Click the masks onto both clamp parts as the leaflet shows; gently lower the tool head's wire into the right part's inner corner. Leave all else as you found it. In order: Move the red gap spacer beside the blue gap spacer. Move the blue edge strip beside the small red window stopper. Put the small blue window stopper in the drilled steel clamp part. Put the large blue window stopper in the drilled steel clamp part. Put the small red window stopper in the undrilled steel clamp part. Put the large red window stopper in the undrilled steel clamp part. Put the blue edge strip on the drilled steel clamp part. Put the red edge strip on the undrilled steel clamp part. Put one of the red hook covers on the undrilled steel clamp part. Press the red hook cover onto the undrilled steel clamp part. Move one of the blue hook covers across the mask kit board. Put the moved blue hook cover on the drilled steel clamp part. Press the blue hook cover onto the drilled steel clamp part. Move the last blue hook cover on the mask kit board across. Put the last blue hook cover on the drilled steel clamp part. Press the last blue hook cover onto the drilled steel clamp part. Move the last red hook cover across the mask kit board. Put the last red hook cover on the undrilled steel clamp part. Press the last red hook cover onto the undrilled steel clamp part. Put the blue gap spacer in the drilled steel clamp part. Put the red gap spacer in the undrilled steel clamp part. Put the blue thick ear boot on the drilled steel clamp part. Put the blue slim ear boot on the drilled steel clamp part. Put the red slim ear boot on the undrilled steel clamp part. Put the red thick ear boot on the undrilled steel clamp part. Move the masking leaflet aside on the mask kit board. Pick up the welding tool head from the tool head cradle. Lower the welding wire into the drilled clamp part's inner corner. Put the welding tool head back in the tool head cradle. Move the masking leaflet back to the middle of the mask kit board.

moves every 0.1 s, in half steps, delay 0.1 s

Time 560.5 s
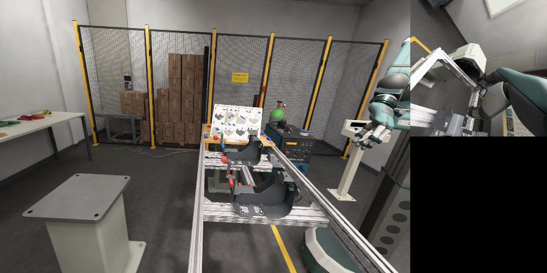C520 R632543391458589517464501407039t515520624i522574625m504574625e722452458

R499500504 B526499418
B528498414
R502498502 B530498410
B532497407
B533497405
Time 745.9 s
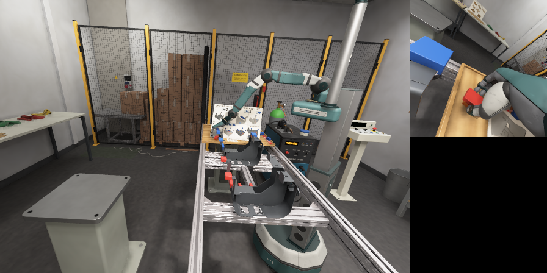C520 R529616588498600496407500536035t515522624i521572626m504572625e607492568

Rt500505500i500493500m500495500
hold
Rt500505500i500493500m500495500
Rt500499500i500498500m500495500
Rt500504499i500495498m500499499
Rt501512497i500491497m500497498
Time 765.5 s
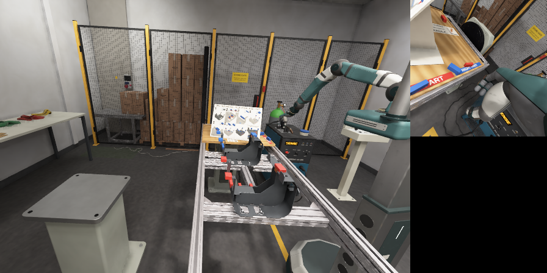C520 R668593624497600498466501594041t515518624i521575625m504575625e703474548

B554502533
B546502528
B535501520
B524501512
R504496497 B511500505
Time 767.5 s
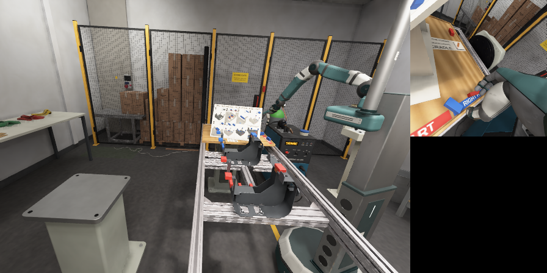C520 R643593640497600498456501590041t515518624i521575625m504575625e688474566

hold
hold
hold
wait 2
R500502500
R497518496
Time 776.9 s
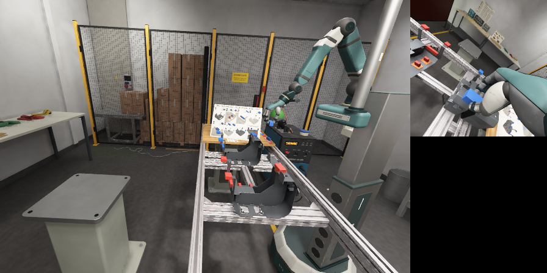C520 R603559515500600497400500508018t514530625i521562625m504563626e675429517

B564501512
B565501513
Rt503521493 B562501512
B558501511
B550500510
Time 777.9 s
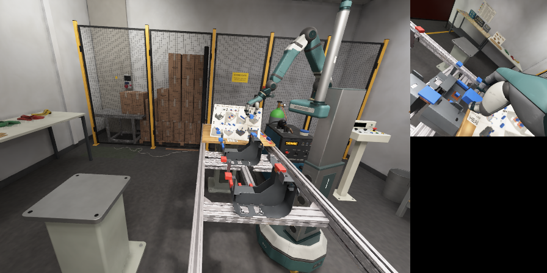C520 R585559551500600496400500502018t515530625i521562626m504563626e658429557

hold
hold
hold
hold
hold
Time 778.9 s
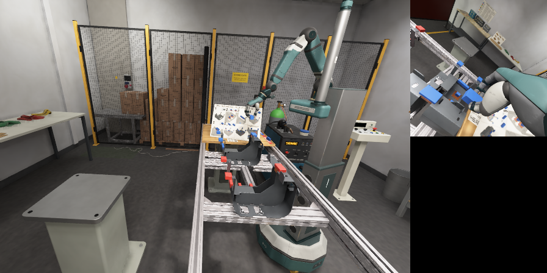C520 R585562551500600496400500502018t515530625i521562626m504563626e654432557

R497554498
R500542500
R501528498
R503514499
hold
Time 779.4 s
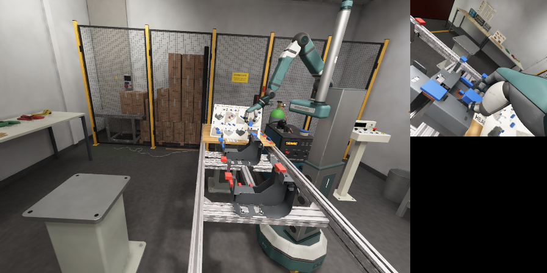C520 R585572550500600496400500503018t515530625i521562626m504563626e646438557

hold
hold
R500502500499502502500
R500506500497504501500
R502510501
R502512501
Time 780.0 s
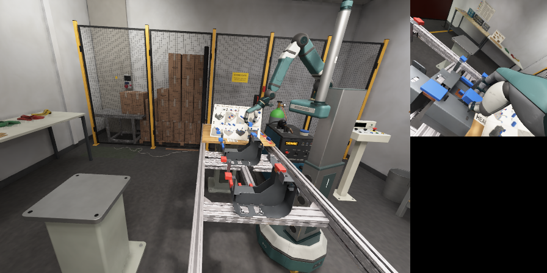C520 R585574550499600494400500504018t515530625i521562626m504563626e645439557

R500510500
R500508500
R501506498
R500506500
R500506500
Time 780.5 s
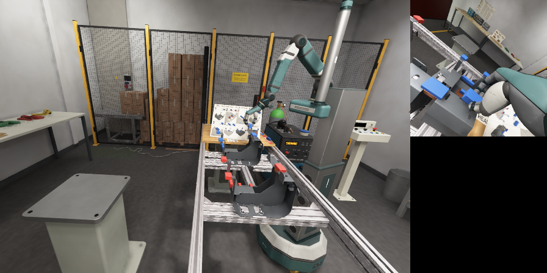C520 R585576550499600494400499504018t515530625i521562626m504563626e643441556

R502506501
R502508501
R500510500
R500512500
R502510501
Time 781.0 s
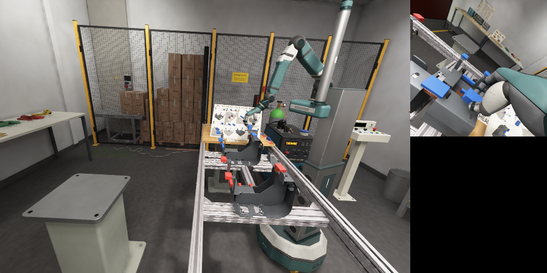C520 R585578550499600494400499504018t515530625i521562626m504563626e641442556

R502508501
R502508501
R501506498
R503506499
R502506501
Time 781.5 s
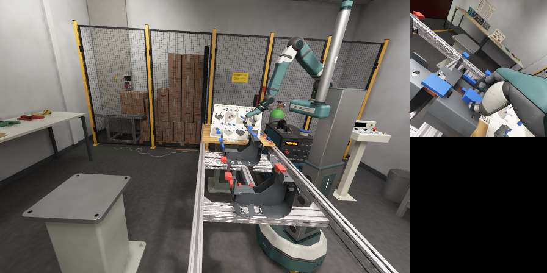C520 R585580550499600494400499504018t515530625i521562626m504563626e640444556

R502508501
R500500500
hold
hold
hold
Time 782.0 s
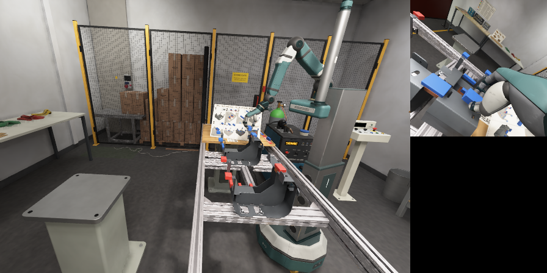C520 R585580550499600494400499504018t515530625i521562626m504563626e640444556

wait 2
R502506501
R502510501
R502514501
R502518501
R502520501
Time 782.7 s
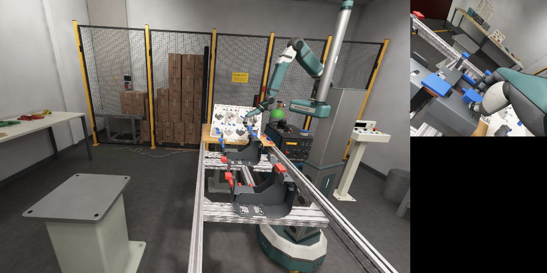C520 R585581550498600494400499504017t515530625i521562625m504562625e639444556

R503520499
hold
hold
R502508501
R502500501
R502500501
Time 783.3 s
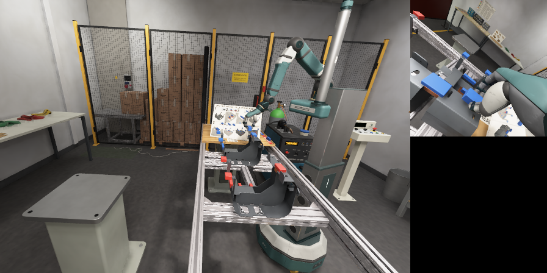C520 R585580550499600494400499504018t515530624i521562625m504563625e640444556

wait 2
Rt501511497i500493498m500496499
Rt500499500i500499500m500499500
Rt500498500i500502500m500502500
Rt500496500i500504500m500504500
Rt500493500i500509500m500509500
Ri500509499m500509499
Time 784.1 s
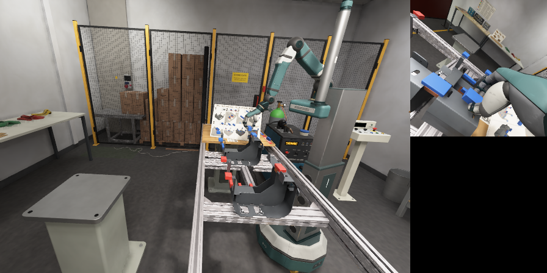C520 R585581550499600494400499504027t515526625i521567626m504567626e640444556

Rt500496500i500505500m500505500
Rt500499500i500501500m500501500
Ri500499500m500499500
hold
R500486500
R500462500
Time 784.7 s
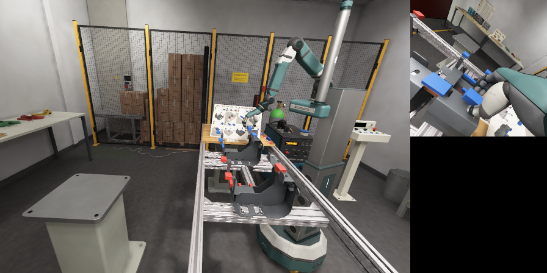C520 R585580550499600494400499504035t515522625i521571625m504572625e640444556

R503434499
R503410499
R503398507
R503396518503502499500
R506414542506504499500
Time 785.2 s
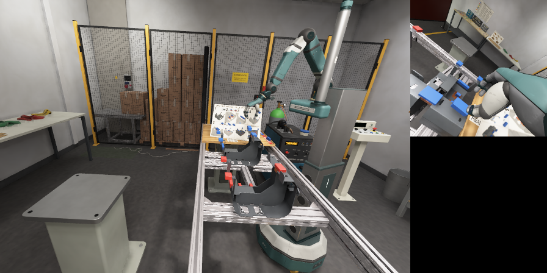C520 R585556552499600495400499505035t515522625i521571625m504572625e660428558

R513446572509506497500
R517474596512506496500
R517492606512508496500
R521498608513508494500
R528500608513508494500
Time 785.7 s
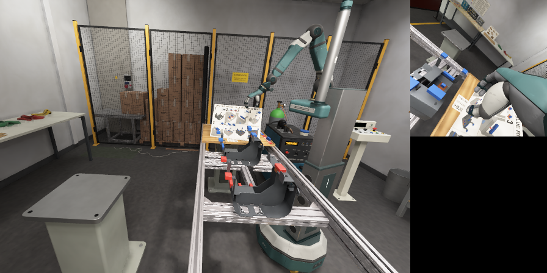C520 R589549573501600503401501511035t515522625i521571625m504572625e668424563

R535500608513508494500
R542502608513508494500
R546502606513508494500
R551502602513508491500
R557502601513508491500
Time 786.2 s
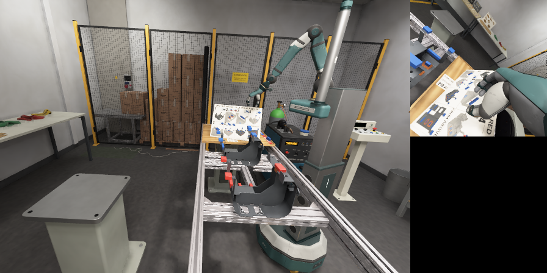C520 R599549599507599514402505518035t515522625i521571625m504572625e672423570

R560502598513508491500
R568500594511508490500
R573500590509506489500
R578502586509506489500
R582502584509508489500
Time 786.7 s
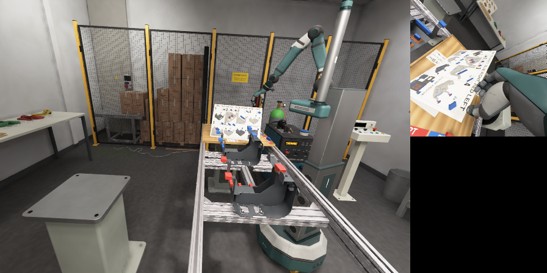C520 R616548623517596522404511525035t515522625i521571625m504572625e677423576

R585502578509508489500
R591502573508506488500
R594502568508506488500
R598502563508508488500
R601502558506508487500
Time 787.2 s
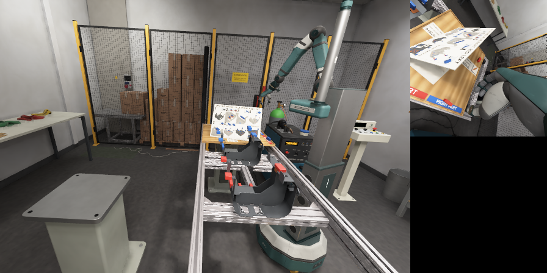C520 R639549641528592527407519533035t515522625i521571625m504572625e683422580

R605502551504506486500
R607502545504506486500
R610504540504508486500
R603518535503508488500
R590544530502506489500
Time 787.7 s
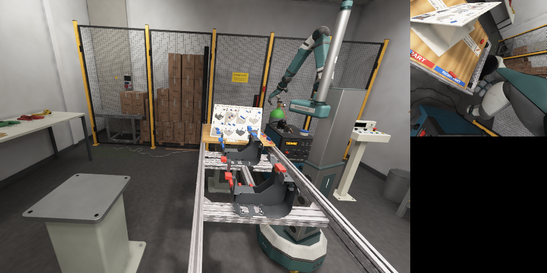C520 R668550653541587528413528540035t515522625i521571625m504572625e691422584

R567572522503504492500
R536596511
R514608504501500498500
R505610503
R502610501
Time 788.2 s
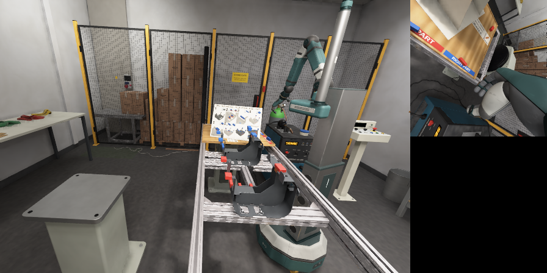C520 R677574655545585527415532542035t515522625i521571625m504572625e687434608

R500612500
R499602497
R499584497
R497556498
R497526498
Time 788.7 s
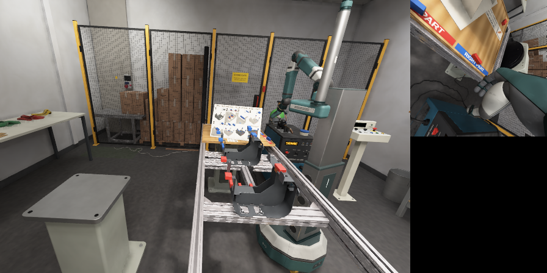C520 R677598656545585528415532542035t515522625i521571625m504572625e681455626

hold
hold
hold
R500500500 B498500503
B491500514
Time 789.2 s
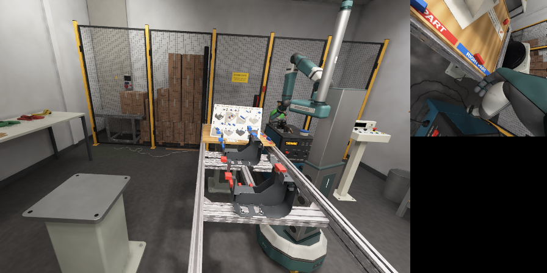C520 R677599655545585528415531542035t515522625i521571625m504572625e681455626

B482500529
B473499543
B466498555
R500498497 B460498563
B456497568
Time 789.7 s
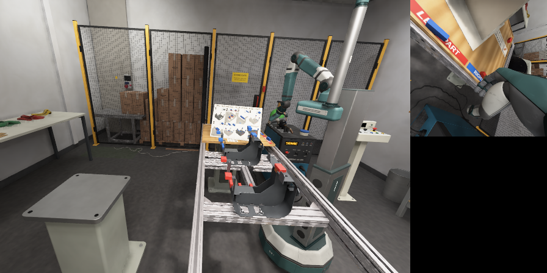C520 R667599638541585534410531529035t515522625i521571625m504572625e676455613

R501500499 B454497572
B455497571
B458497566
B463498559
B468498549
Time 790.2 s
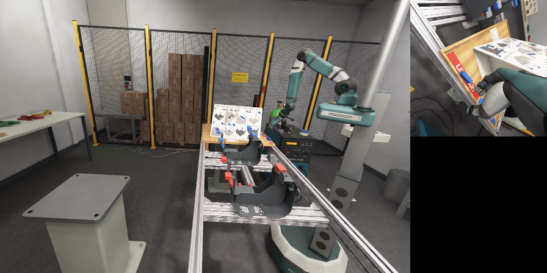C520 R656599601529585544405531503035t515522625i521571625m504572625e671456576

B476499537
B486499521
R497502504
R498502505
hold
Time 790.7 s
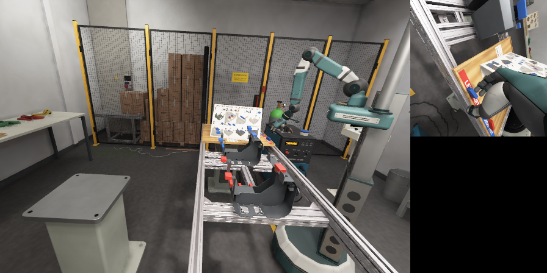C520 R655599591526585546405531496035t515522625i521571625m504572625e672456568

hold
hold
hold
hold
R484510518t500502500
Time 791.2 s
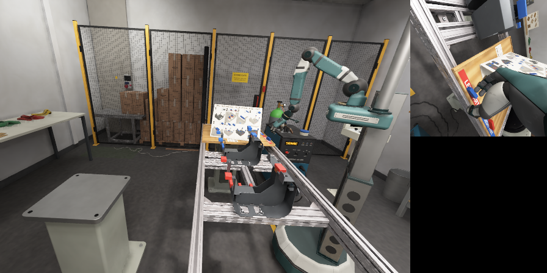C520 R655599591526585546405531496035t515522625i521571625m504572625e672455568

R470520532t500507499i500496500m500498500
R459528543t500503500i500497500m500497500
R456528544500502500500t501507498i500496499m500497499
R463522536t500499500i499500500m500499500
R476514522i500500501m500499500
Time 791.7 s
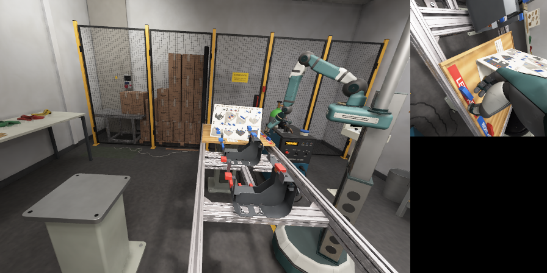C520 R646605601527585546405532497025t515528624i521568625m504569625e670462570

R488508511i500501501
hold
hold
hold
hold
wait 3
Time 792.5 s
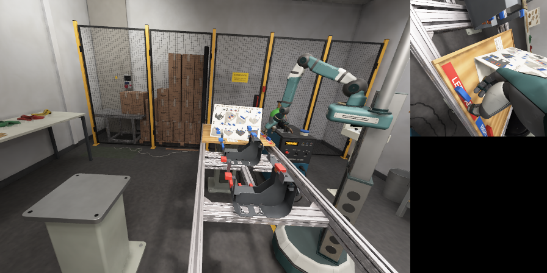C520 R644606603527585546405531497028t515525624i521568626m504568625e669464571

R501514497
R501532497
R502542499
R500542500
R501534497
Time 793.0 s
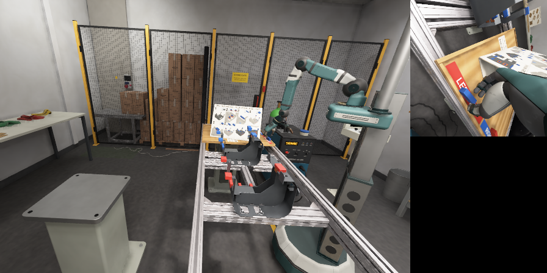C520 R644613602527585546405531497028t515525624i521569626m504568625e667469573

R501522497
R499510498
R500504500
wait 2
Rt500505500i500495500m500495500
hold
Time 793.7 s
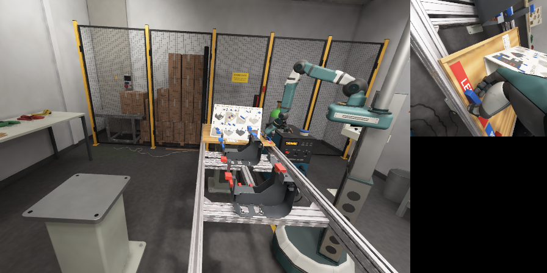C520 R644617602526585546405531497027t515525624i521568625m504568625e666474574

hold
Rt500504499i500497499m500499500
Rt501510497i500493498m500497499
Rt500499500i501500500m500501500
R498500501499502503500t500502500i500497500m500499500
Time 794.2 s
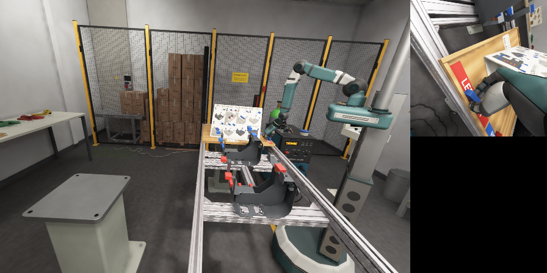C520 R644617602527585546405531497015t515532623i521561625m504563625e666475574

R494500501499508507500t500506498i500494498m500498499
R491500500498516513500t501511497i499492498m500496499
R489500501498522517500t501508498i499495498
R488500502500524521500t501504499i500497499m500498500
R489500501502522524500t501501500i500498499m500499500
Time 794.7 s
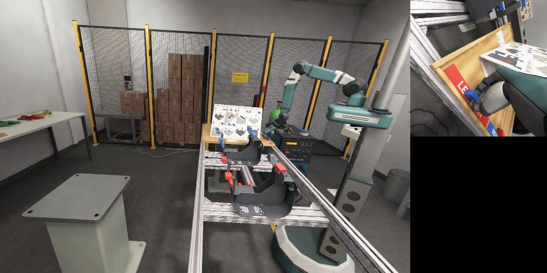C520 R642617602524587542403523507011t515535623i521560625m504562625e665475575

R494500501502522524500t501500500i500499500
R496500502499524523500t500499501m500501500
R497500504493524520500t500499500i500499500
R500502504488526516500m500500501
R502500504484526513500m500499500
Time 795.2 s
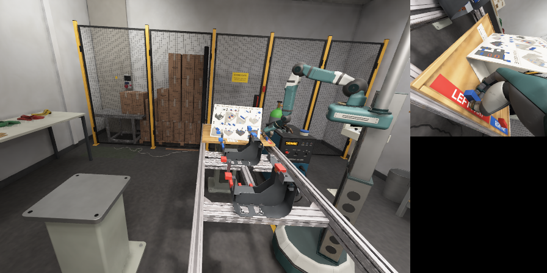C520 R640617603513593535405502531013t515533624i521560625m504562625e665479576

R502500504482526510500
R500498504481526508500t499500500
R500498504482526510500
R500498504483526511500t500499501
R502498504483528511500i500501500
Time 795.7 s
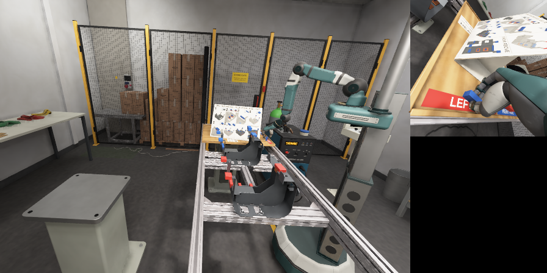C520 R640618603510598516415500553014t515532624i521559625m504561625e667477577

R502498504483528511500
R502500504485528510500i500503500m500501500
R503500505486526512500
R502500504487528514500
R504500503487528514500
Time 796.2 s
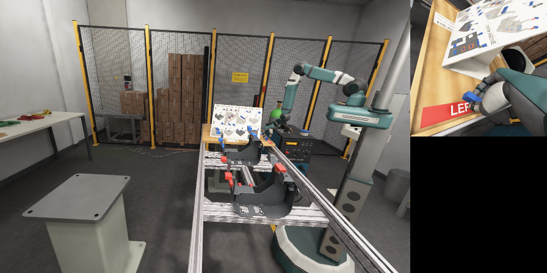C520 R640617604501600500431500573016t515531624i521562625m504562625e669477578

R504500503487526514500
R504500503487526514500
R504500503487528514500
R503500501489526513500
R503500501491522512500
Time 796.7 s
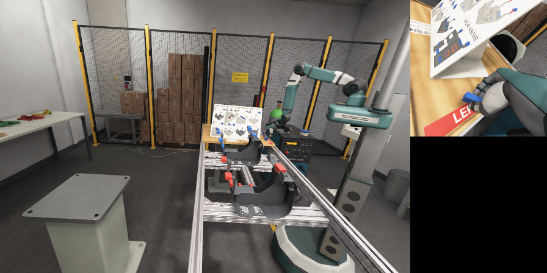C520 R641617604487599490452503588016t515531624i521562625m504563625e670478580

R500500500496508505500
R499500498504490495500
R497500499510480490500
R497500499511476487500m500501500
R497500499511476487500
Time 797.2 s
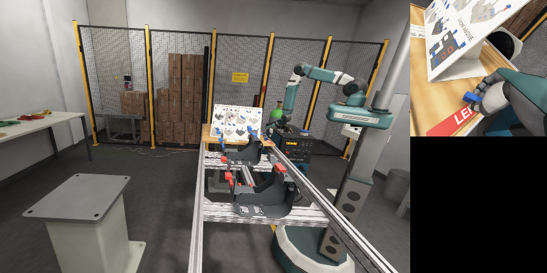C520 R640617603488599491450502586016t515531624i521562625m504563625e669477579

R499500498510480490500t500499500
hold
hold
Rt500503500m500498500
Rt500505500i500497501m500495500
Rt500505500
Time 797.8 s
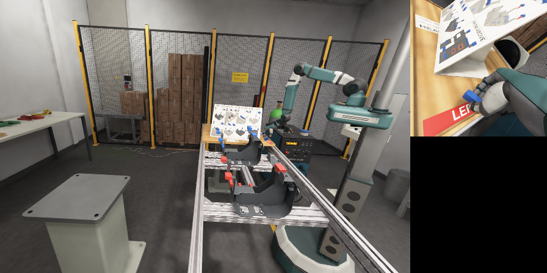C520 R640617603495600496440500580016t515531624i521562625m504563625e669477579

Rt500505500i500496500m500495500
Rt500500499i500493500m500501500
Rt500506498i500495498m500498499
Rt501514495i499492497m500496498
Rt502522492i499489495m500493497
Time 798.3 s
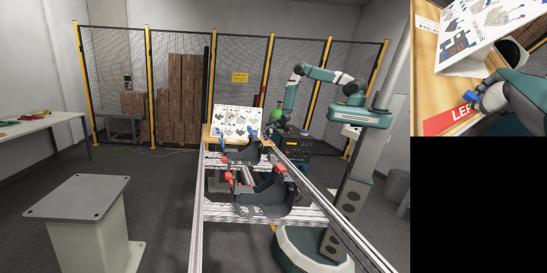C520 R640617603495600496440500580011t515533625i521558626m504560625e669477579

hold
R500482500i499488495
R500456500
R500426500
R500402500t503519493
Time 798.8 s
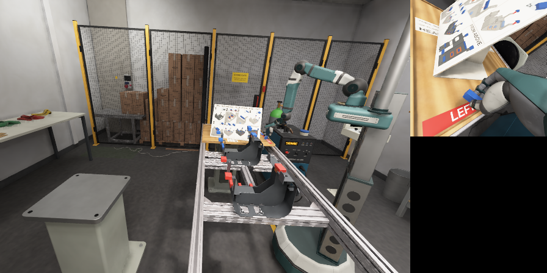C520 R640613603495600496440500580008t515535624i520559625m504559625e670473578

R500390500
R500390500
R498390496
R493390495500498500500
R473402480499492498500
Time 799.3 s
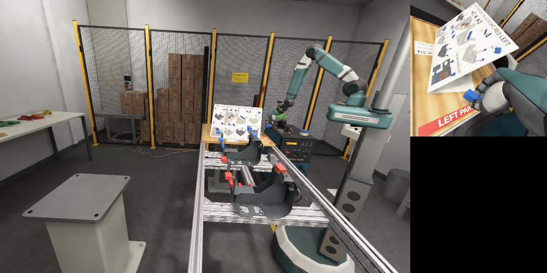C520 R640582603494600496440500580008t515535624i520559625m504559625e682443564

R452420462499484498500
R432450446501478497500
R418478433502474499500
R415496423500472500500
R418500420500472500500
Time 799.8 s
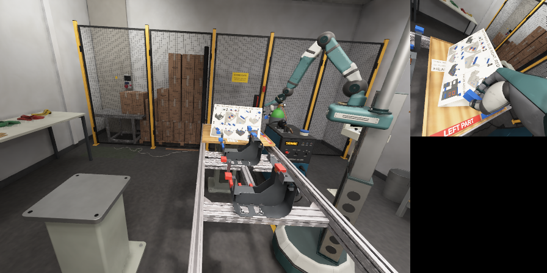C520 R625567591496600496427500568008t515535624i520559625m504559625e680436551

R422500415500474500500
R424500410500474500500
R428500405500474500500t502518493
R431500403500474500500
R438502399500474500500
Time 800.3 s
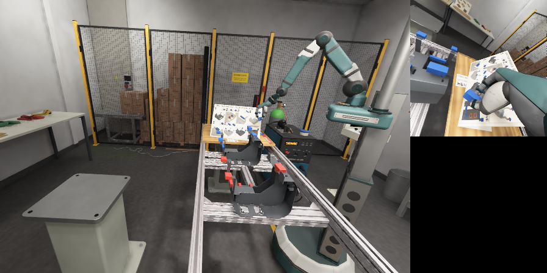C520 R605567569498600496412501548008t515535624i520559625m504559625e672438541

R444502396500474500500
R447500394501474502500
R452498394501474502500
R459500390500474500500
R465502389500476500500
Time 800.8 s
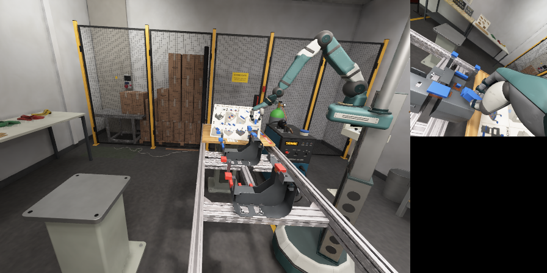C520 R591567542499600497403500525008t515536624i520559625m503559625e666440529

R467502388500476500500
R471502388500476500500
R478510401501478502500
R483522418501484502500
R488528449500490500500
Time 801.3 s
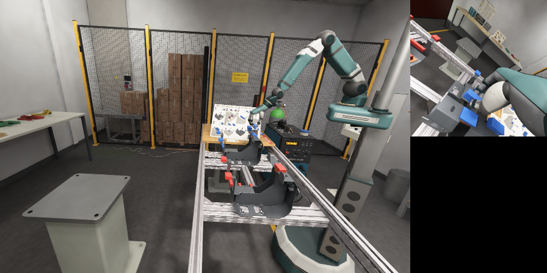C520 R584569515500600498400500504008t515536624i520559625m503559625e661444518

R495532478
R499522494t501518494m501493497
hold
hold
R502500499
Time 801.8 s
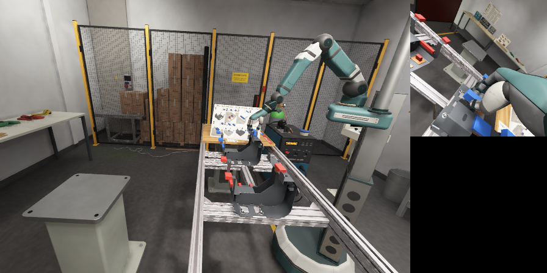C520 R582575511501600498400501501008t515535624i520559625m504559625e658447517

hold
R502504499499500503500
R503508501
R504510500499500503500
R502510499499500503500
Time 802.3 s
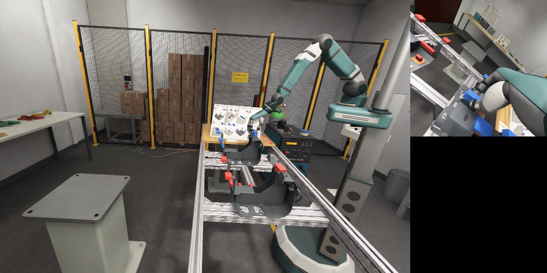C520 R583576510499600497400499501008t515535624i520559625m504559625e658448516

R500512500
R498508501
R498506501
R500506500
R503506501
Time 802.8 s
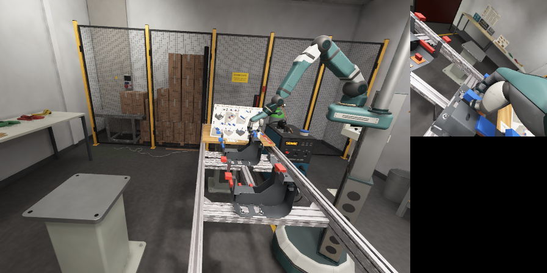C520 R583578510498600497400498501008t515535624i520559625m504559625e656450516

R503508501
R500510500
R500510500
R500508500
R501506502
